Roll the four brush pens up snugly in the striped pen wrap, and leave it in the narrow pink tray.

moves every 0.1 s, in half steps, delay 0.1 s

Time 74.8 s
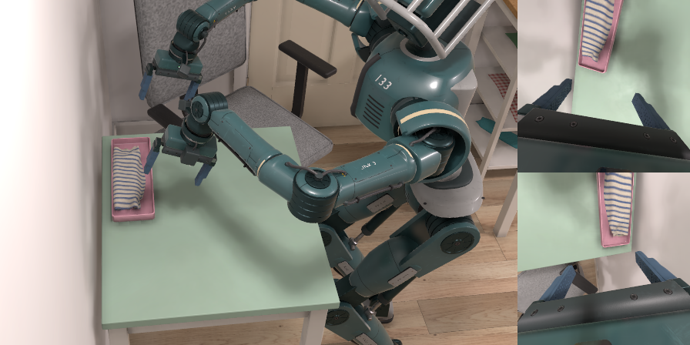C543 R452790617467594488412465469109e520734679 L462790550462592502592538513110e534746494

hold
hold
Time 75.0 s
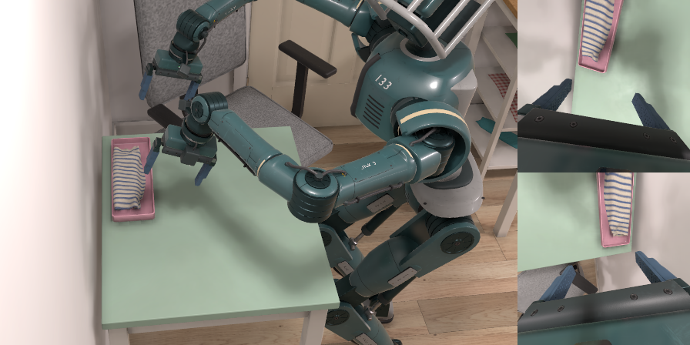C543 R452790617467594488412465469109e520734679 L462790550462592502592538513110e534746494

done
